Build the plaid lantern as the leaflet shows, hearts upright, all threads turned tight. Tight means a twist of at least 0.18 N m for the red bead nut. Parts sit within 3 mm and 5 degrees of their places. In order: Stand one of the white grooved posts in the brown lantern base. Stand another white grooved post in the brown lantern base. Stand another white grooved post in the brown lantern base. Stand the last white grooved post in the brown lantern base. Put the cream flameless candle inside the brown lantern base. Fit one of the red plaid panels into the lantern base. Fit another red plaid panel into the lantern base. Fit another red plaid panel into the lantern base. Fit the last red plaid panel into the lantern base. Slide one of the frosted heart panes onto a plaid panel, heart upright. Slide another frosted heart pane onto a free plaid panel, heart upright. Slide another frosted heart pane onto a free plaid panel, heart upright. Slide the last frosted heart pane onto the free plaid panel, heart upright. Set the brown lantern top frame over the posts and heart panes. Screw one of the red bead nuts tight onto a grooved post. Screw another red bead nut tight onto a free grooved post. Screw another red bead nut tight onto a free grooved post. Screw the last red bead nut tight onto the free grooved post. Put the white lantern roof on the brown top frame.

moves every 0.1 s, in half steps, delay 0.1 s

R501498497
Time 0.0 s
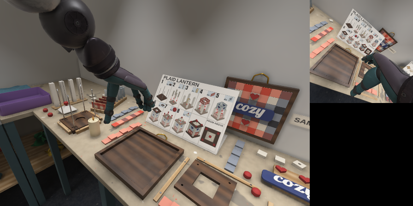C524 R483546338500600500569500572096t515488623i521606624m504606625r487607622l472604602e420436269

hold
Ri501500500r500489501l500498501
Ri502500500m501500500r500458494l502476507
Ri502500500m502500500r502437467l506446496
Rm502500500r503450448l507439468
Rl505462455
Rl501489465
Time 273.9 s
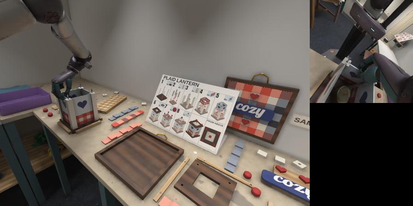C524 R390571418492599491436488424000t515540625i523555625m506555625r490543556l478542551e421480371

R501496497t500496500i500504500m500504500
R499488498t500494500i500507500m500507500r500499502l500499501
R498476497i500505500m500505500r500499504l500500503
R498460497i500502500m500501500l501498505
R499448496t501499500m500499500r500499506l500499503
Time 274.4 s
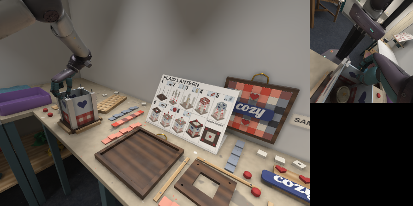C524 R390569418492599491436488424013t514533625i524561625m506561625r490542559l478541553e420480371

R501446497l501498504
R501452497r500499504
R501468497r500500502l501499503
Rr500500502
hold
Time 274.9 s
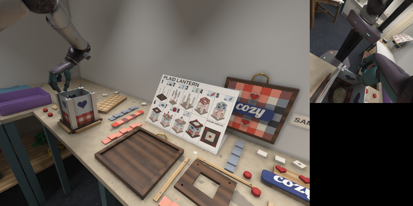C524 R390560418492599491436488424013t515533625i524561625m506560625r490541565l479539559e419475368

hold
hold
R499476498
R499454498
R499440498
R498444497
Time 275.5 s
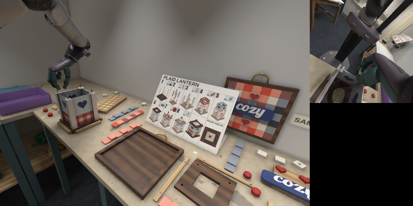C524 R390556418492599491436488424013t515533625i524561625m506560625r490541566l479539559e418473367

R499462496
hold
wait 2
R499498498
hold
B501497500
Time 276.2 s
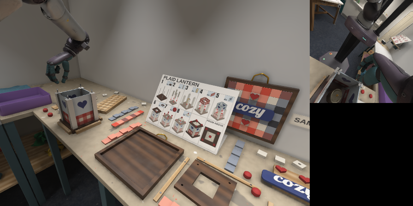C524 R390550418492599491436488424013t515533625i524561625m506560625r490541566l479539559e417469365

B504489500
B508477500
B512464500
B516453500
B519445501
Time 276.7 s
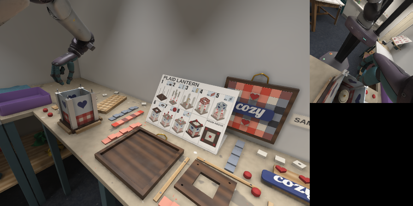C524 R400550413492599491436488424013t515533625i524561625m506560625r490541566l479539559e425469362

B521440501
B521438501
B521438500
B520441500
B518447500
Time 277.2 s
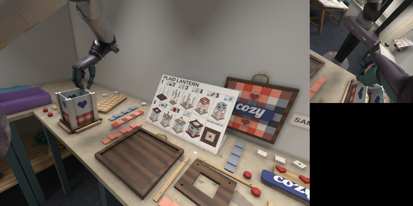C524 R430550399492599491436488424013t515533625i524561625m506560625r490541566l479539559e454469348

B515455501
B512465501
B508476500
B504488500
hold
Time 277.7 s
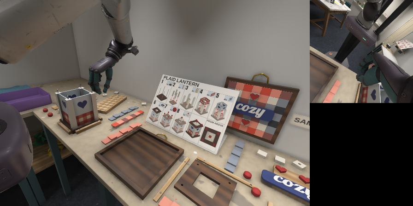C524 R449550390491599491436488424013t515533625i524561625m506560625r490541566l479539559e475469338

hold
hold
hold
hold
hold
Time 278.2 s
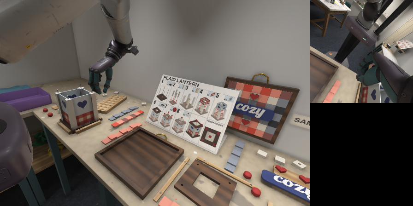C524 R449550391492599491436488424013t515533625i524561625m506560625r490541566l479539559e475469338

hold
R528512481502516499500t500497500i500503500m500503500
R561528465502532499500t500485500i500515500m500515500
R595544445503548498500t500477500i500523500m500523500
R615552434503556498500
R623556429502562496500
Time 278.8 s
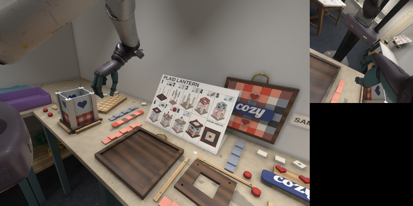C524 R456554387491599493427488433039t515520625i524574626m506574625r490541566l479539559e478470332

R625558428501564494500
R626558430503566493500
R626558430503564493500
R626558430501564494500
R626558430501564494500
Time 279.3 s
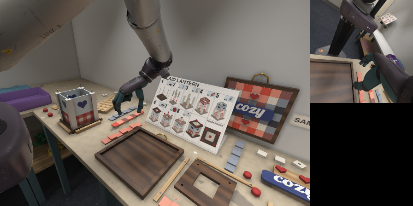C524 R481566374492600498405492471060t515509625i524584625m506584625r490541566l479539559e486473314

R624558431501564494500
R623558429501564494500
R623560429498564494500
R623560432498566494500
R623558432498564494500
